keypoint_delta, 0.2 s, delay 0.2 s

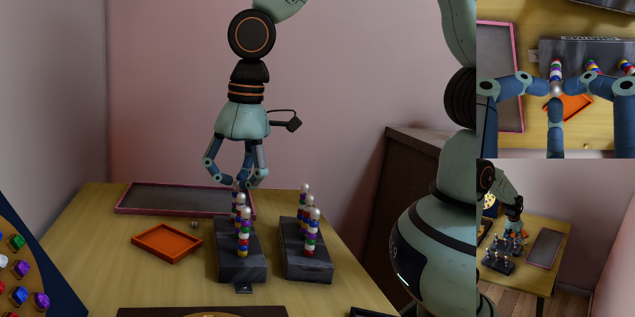R 18 224 579, 0 100 1, -37 1 -93, 16, tips 0 -16 133, 14 8 133, -14 8 132. Base. Camera 1150, 3 29 96, 100 -9 0

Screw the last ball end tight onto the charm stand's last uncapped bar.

R500500500469500503531500497t500500500i499500500m500500500 B500500500
